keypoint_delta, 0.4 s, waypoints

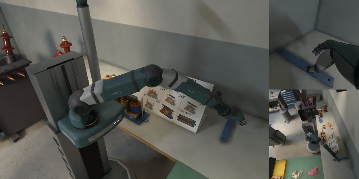R 526 726 715, 24 87 43, 87 0 -49, 58, tips 15 10 124, 21 84 126, 4 83 125. Base. Camera 814, -2 57 82, 100 4 0

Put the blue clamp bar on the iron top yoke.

R521572535498498498493499508t500500500i500500500m500500500 B500500500
